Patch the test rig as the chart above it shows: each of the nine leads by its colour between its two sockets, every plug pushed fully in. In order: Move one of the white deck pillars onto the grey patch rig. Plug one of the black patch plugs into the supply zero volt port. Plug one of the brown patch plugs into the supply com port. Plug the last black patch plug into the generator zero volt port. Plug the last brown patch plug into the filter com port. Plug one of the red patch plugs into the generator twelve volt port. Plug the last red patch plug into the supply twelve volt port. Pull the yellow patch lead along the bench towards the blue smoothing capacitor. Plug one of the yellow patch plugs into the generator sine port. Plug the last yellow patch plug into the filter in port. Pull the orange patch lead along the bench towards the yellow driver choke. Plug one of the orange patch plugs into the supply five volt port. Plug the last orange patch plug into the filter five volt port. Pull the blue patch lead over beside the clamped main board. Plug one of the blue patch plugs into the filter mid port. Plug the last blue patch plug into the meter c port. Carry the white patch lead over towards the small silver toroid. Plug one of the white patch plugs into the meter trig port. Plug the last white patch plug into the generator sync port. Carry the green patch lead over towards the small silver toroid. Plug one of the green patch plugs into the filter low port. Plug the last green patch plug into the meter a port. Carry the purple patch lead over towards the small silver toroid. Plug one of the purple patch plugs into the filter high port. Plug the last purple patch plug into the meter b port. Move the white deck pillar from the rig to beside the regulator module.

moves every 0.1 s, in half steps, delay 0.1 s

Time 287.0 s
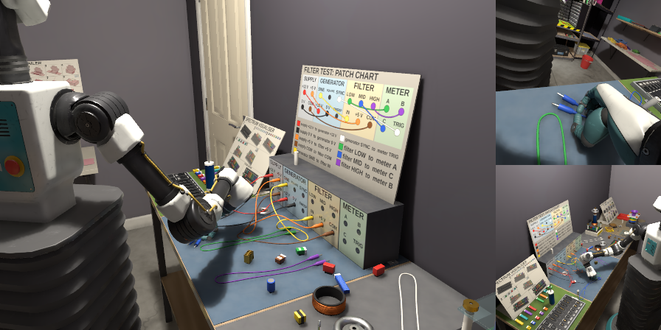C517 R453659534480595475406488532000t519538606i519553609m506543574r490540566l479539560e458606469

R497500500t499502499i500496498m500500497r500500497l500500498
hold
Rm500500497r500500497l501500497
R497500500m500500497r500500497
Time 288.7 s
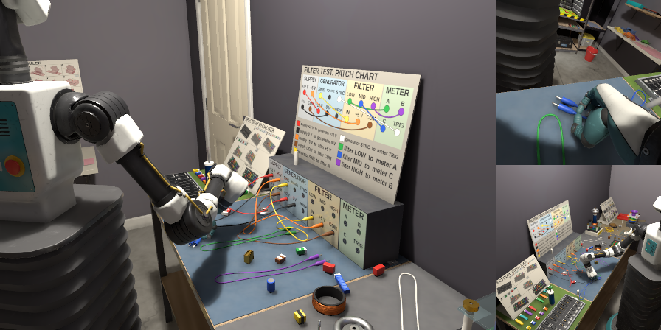C517 R453658534490595471405500531000t518538606i519552608m507544567r490541559l479541554e455608470

R511486519500510500500l500499501
R516492525500512500500
R516496525500512500500
R516496528500512500500
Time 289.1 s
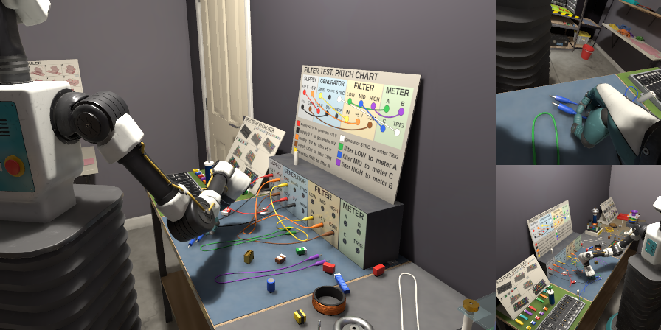C517 R456656538488595471407500537000t518538606i519552608m507544568r490541560l478540555e457607472

R513498525500510500500
R510504520
R506510511502502499500
R501512504
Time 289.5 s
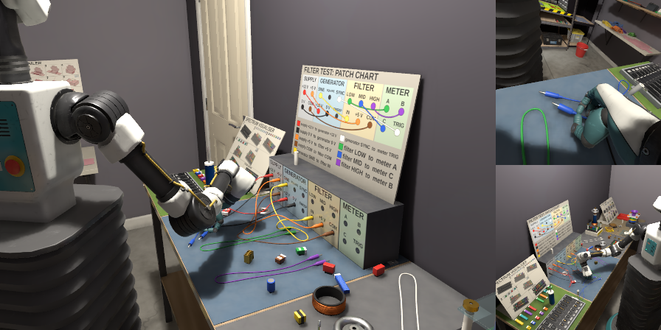C517 R458657543486595472409500542000t518538606i519552608m507544568r490541560l478540555e457606476

R498512501
hold
hold
R499498498
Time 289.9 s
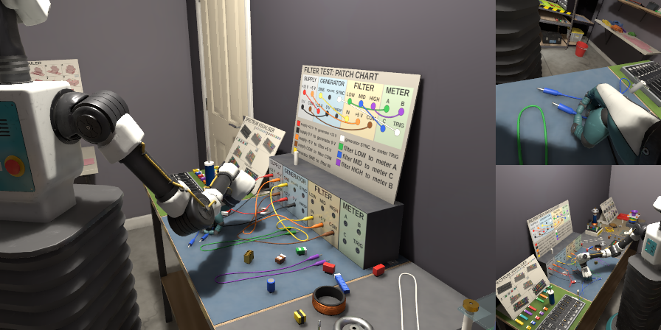C517 R458659543487595472409500542000t518538606i519552608m507544568r490541560l478540555e456606478

hold
hold
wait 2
Rt499499500i500501499m500500502r500500501l501500501
Rt499495501i499508499m500500505r500499504l500500502
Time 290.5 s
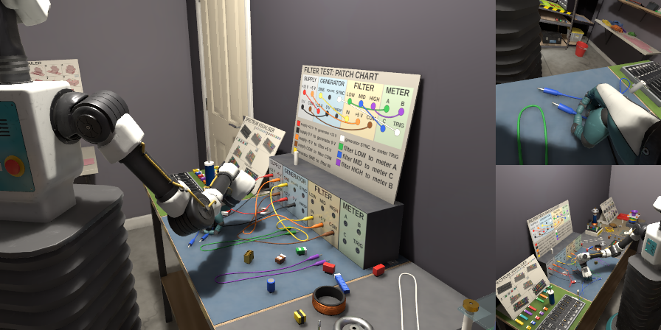C517 R459659543487595472409500542000t518538606i519552608m507544568r490541560l478540555e456606478

Rt499491502i498512500r500499505
Ri499511500m499500505l500500502
Rt500493502l500500502
Rt500495500
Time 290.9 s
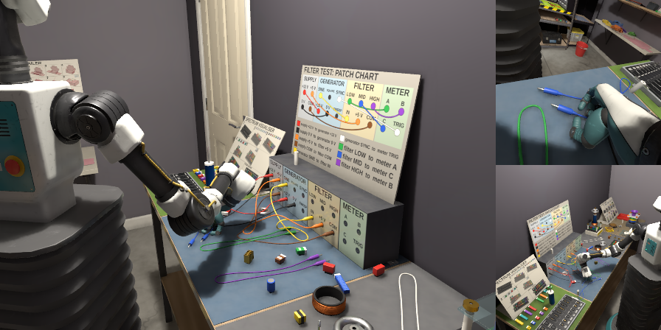C517 R459659543487595472409500542008t518531607i518564608m506543573r490540565l478540557e456606478

Rt500495500
Rl500500501
R499494498
R499490498499502498500t499499500l501499501
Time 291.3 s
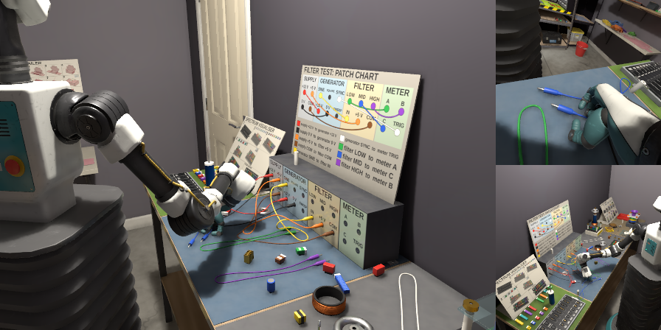C517 R459659543487595472409500542013t518527606i518565608m506543574r490540565l478540559e456606478

R499490498t500501500
R497492500t500502500
Rt500502500
hold
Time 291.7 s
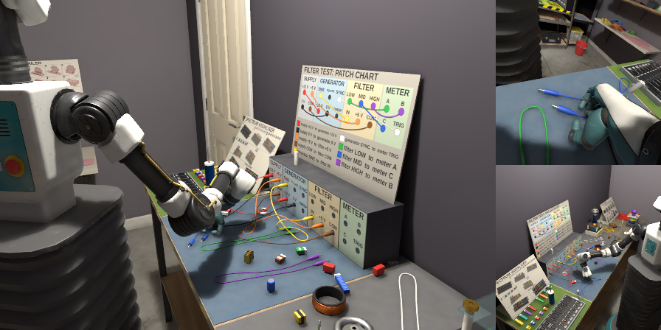C517 R459658543487595472410501543012t517527606i518565608m506543574r490540566l479539559e456606477

Rt500501500
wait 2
R495500494501496502500
R493504488501494502500
R491504482500492500500
R491500482500492500500
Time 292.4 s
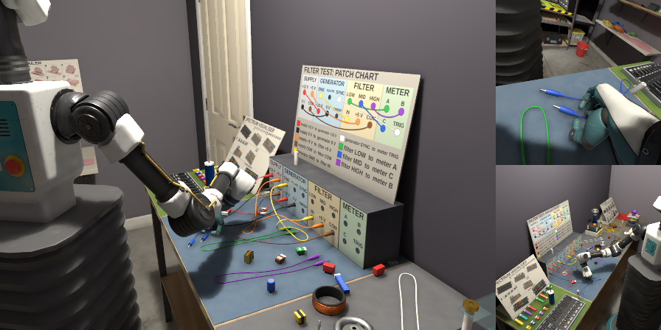C517 R458659542487595472409500541011t517529606i518565608m506543574r490540566l479539559e456606476

R490498483500492500500
R491498484500492500500
R493502488
R496506491
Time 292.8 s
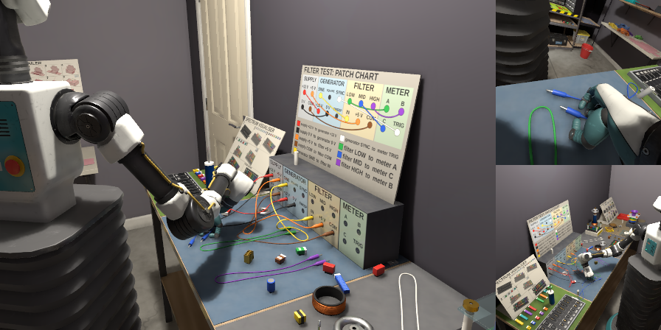C517 R457659538489595471407500536011t517529606i518565608m506543574r490540566l479539559e456607474

hold
R496504495
hold
Ri499500500
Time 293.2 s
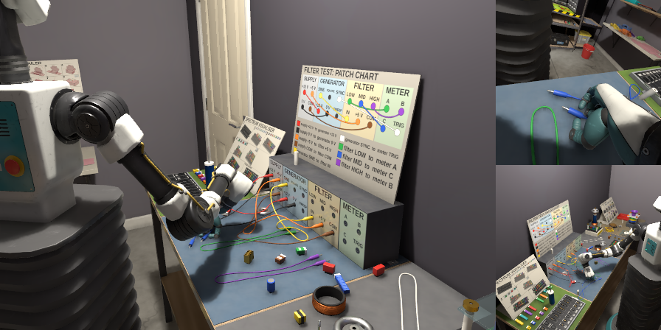C517 R457659538489595472406500535011t517529606i518565607m506543574r490540566l479539559e456607473

hold
Rt500504501i500496500
hold
Ri500496501
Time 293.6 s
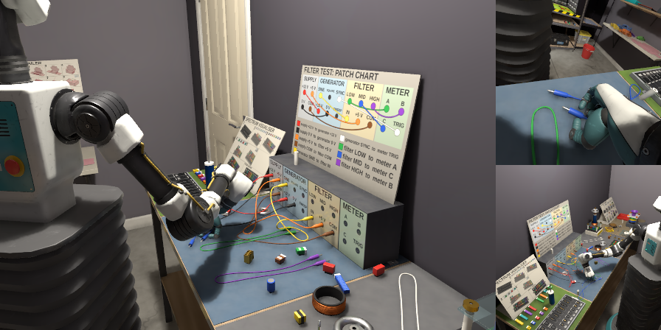C517 R457659538489595472406500535010t517529606i518565607m506543574r490540566l479539559e456607473

Rt500503501i500495501
hold
Rt500499500i501495500
Rt500497500i501495500
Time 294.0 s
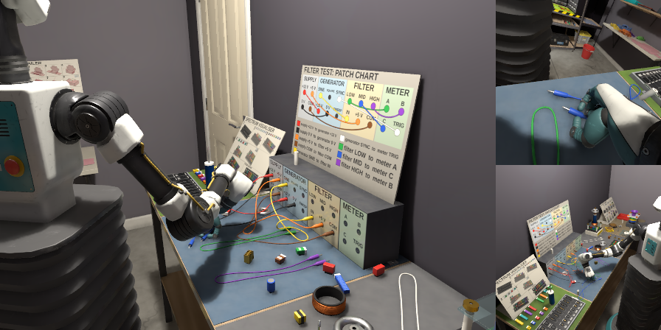C517 R456659538489595472406500535004t518533606i518560608m506543574r490540566l479539559e456607473

Ri501495500
Rt500499500i500499500
Rt500503499i500499499m500500498r500500499l500500499
Rt500506499i500498498m501500497r500500497l500500497
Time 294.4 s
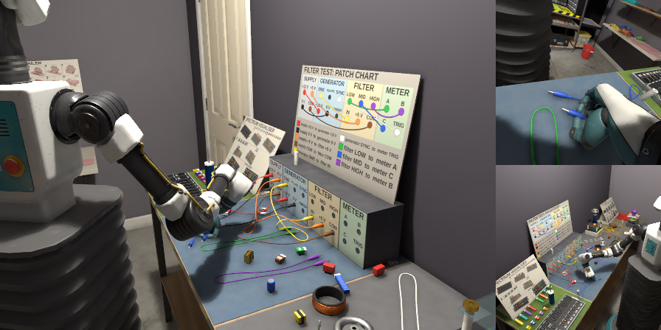C517 R456659538489595472406499535004t518531606i519556608m506543574r490540566l479539559e456607473

Rt500505499l501500497
Ri500496499m500500497r500500497
Rm500500497r500500497l501501497
hold
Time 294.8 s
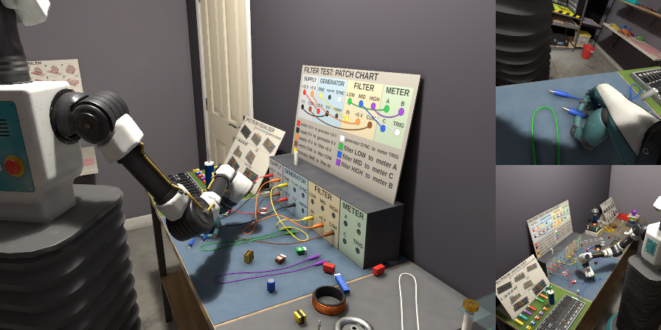C517 R456659537489595472406500535001t518534605i519557607m507543571r491540563l479539557e456607473

Rm500500497r500500497
Rm500500497r499500497l500500498
Rt500505498i501494497m500500497r499501498
R499496498t501511495i502489494m500501497l500501499
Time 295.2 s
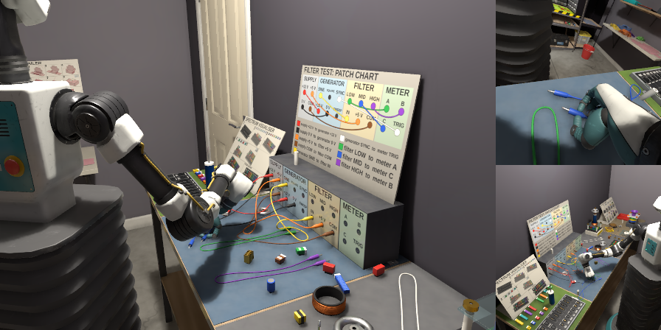C517 R456659537489595472406499535001t518534605i519557607m506544567r490540559l479540553e456607473

R499488498t502517490i504483489r500502499l500501499
R497478500t502516491i503484490m500501498
R500470497501502502500t501512494i502488494m500501498r500501498l500501498
R515466484503512500500t501508497i502492497m500501498r500501498
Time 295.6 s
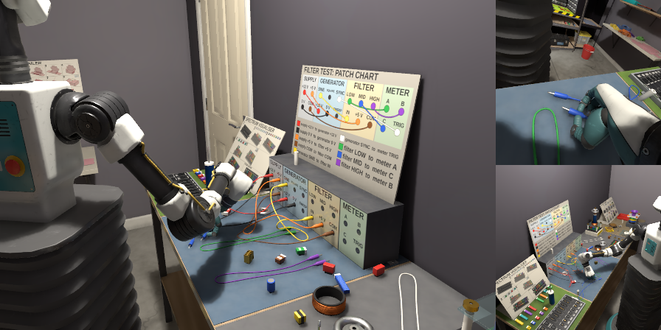C517 R456657537489595471406500535000t518535605i519556607m507545564r490541558l479541552e457606473

R532464469503524500500
R546460454498538497500t501509495i499490494r499501499
R551458448491548494500
R550462453483554490500t502512494i501488493
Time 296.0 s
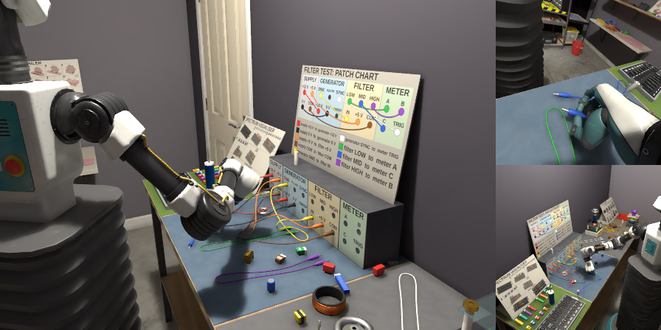C517 R463650531485595474415501552001t517535606i518556608m507546563r490542556l478542551e468599461

R546468461478552487500t502513493i503487492r500501500
R539474471474548482500t502515492i503485491
R536478478471548477500t502511494i501489493
R533480483472546476500t501508496i501492495
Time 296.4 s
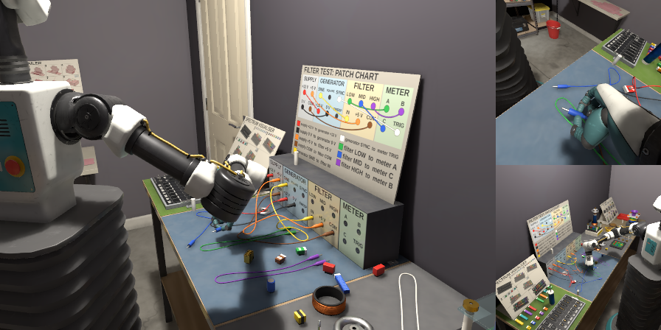C517 R472644523484592464439519577001t518535606i519555608m507546562r490543556l478542551e482580447

R532482486473546473500i501492495
R532484489476546471500
R528486491477546469500
R530484493482546469500
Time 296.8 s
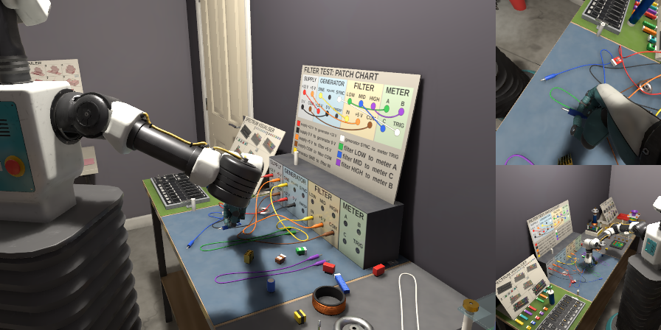C517 R479641520488587453471542586001t518535606i519556608m507546562r490543556l478542551e487571445

R527486493483546467500
R525486494488548467500
R522488496492548466500t501510495i502490494
R524488495496550468500t502512494i503489493
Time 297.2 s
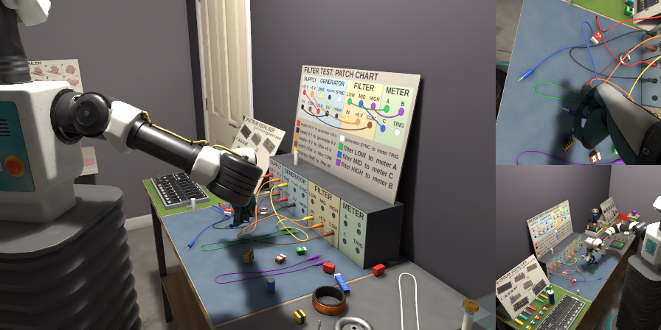C517 R485639518490585448510553584001t518535606i519556608m507546562r490543556l478542551e487569444

R522488496499550468500t501510495i502491494
R523488498503550468500t502511494i503489493
R520488497507550470500t501509496i502491495
R522488496510550470500t501511494i502489493
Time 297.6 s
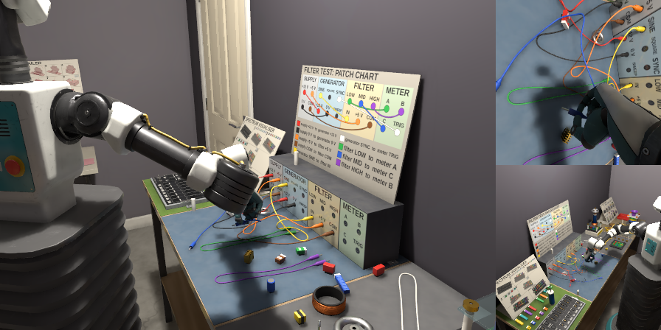C517 R490637518491587451549546574001t518535606i519556608m507546562r490543556l478542551e485573442

R522488496513548470500t502513493i503487492
R520490497516550471500t502512494i501489493
R519488496518550474500t503514493i499487492
R519488496521548475500t502515491i502486491
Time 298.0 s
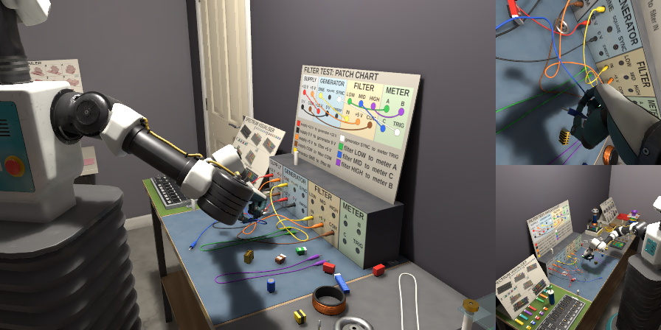C517 R495635517494593463579527555001t518535606i519556608m507546562r490543556l478542551e482578440

R520486497524546475500t502515492
R520488497527548475500t501511494i502489494
R522486496528548477500t501510495i502490494
R526486495529548479500t501509496i501491495
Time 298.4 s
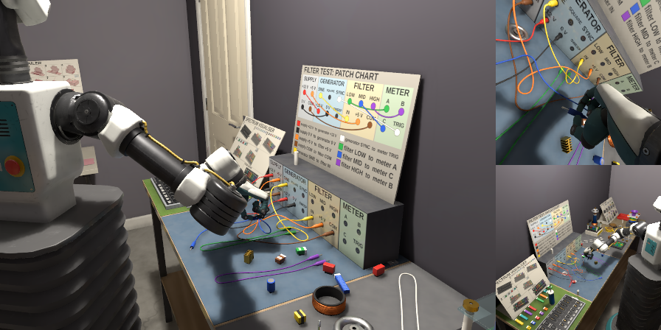C517 R500633517500598481596505529001t518535606i521556608m507546562r490543556l478542551e478582438

R529484499530546480500
R532484499531546482500t501508496
R532484499531546485500
R534486499530548487500
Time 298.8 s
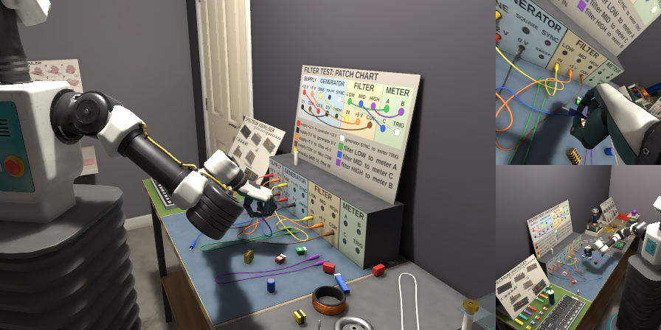C517 R506631517510599500599490497001t518535606i519556608m507546562r490543556l478542551e476584437

R536486501530550490500
R538486504528552494500
R539488506526552498500
R539492506526552501500
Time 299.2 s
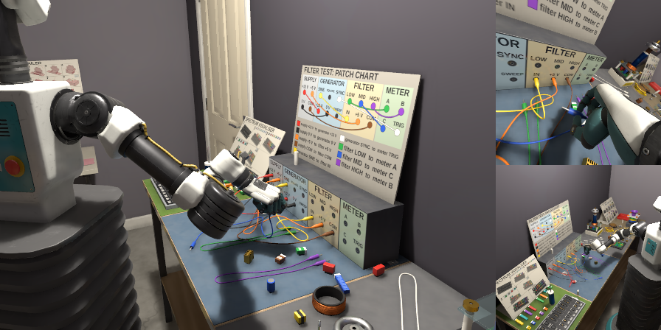C517 R514628518518597515591489461001t518535606i519556608m507546562r490543556l478542551e476585439

R540494507522554503500
R541496512520554507500
R545498514520556510500
R550504518520554513500t501510495
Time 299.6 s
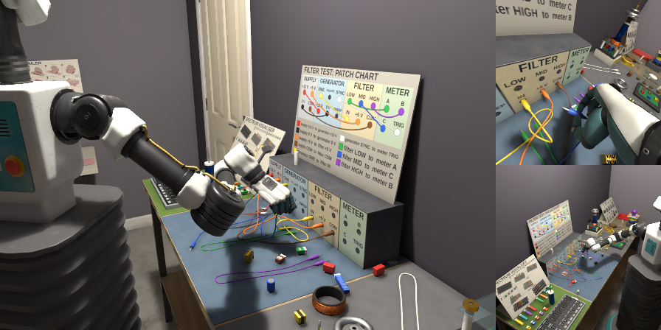C517 R523628519522595523570501429001t518535606i519556608m507546562r490543556l478542551e476588447

R554510520517552513500t501512494i502489493
R561518525516542511500t502513493i503487492
R563522528512532509500t502515491i503485490
R556520526506518505500t502517490i502484489
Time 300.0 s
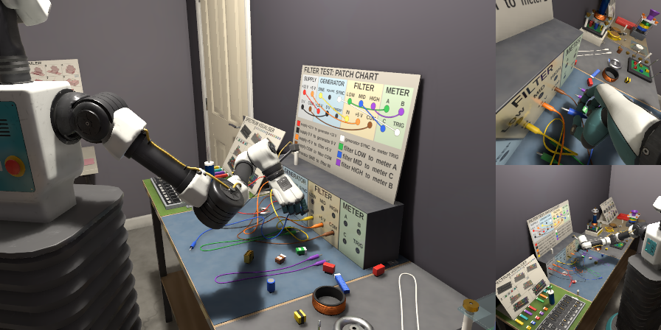C517 R535631524522594527543515411001t518535606i519555608m507546562r490543556l478542551e476591461

R541514519t502519489i504483488
R522506509
hold
R499496498t502517490i504484489
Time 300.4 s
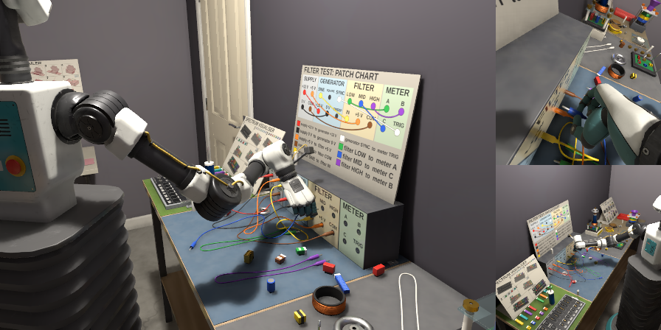C517 R542634527522594527538517409000t518535606i519556608m507546562r490543556l478542551e474592472

Rt501512493i503488492m500500499r500501499
Rt501508496i502492495l500501499
hold
R500496500
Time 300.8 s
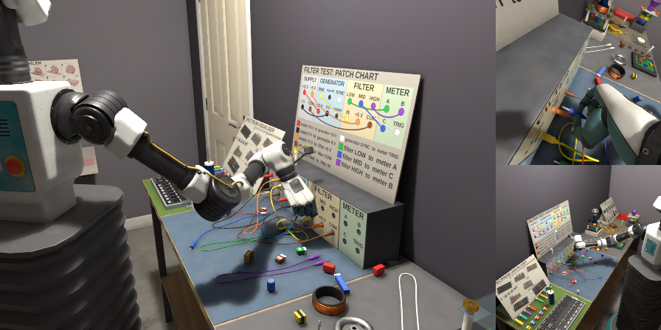C517 R543634527522594527538517409001t518535606i519556608m507546562r490544555l478542550e474592473

R504496502i501491495m500500501l500499501
R508498504
R509498506
R508498504
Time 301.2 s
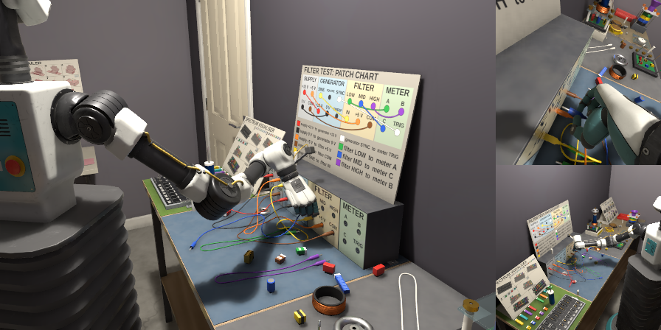C517 R544634528522594527538517409001t519535606i519556608m507545562r490544555l478542551e474592474

R505496504
R504498502
R504496502
R504496502
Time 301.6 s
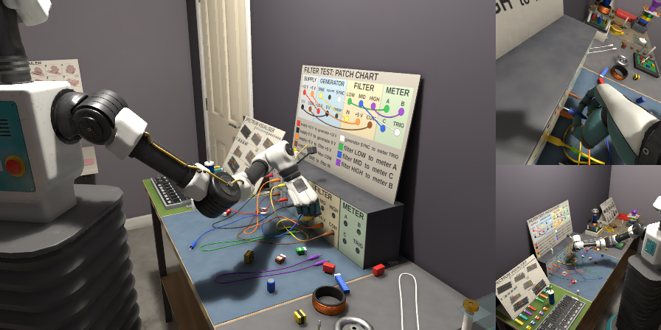C517 R546635529522594527538517409001t519535606i519556608m507546562r490544555l478542551e473592476

R503494500498498501500
R503494500498496504500t500508496r500499501
R503494500498496504500
R503494500498496504500
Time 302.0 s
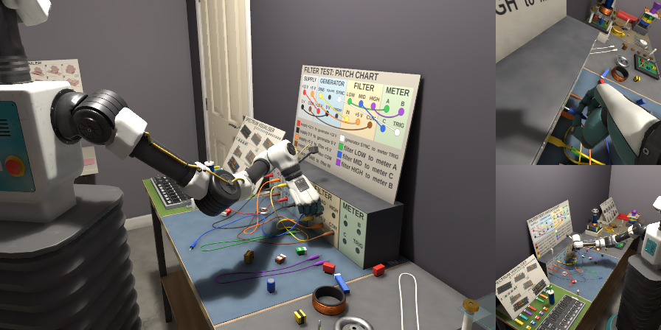C517 R547634529520594526539517410001t518535606i519556608m507546562r490543556l478542551e474591478

R503494500498496504500t501509496i502490494
Rt501511495i502488493
R501496502t501513493i503487491
Rt502515492i503485490
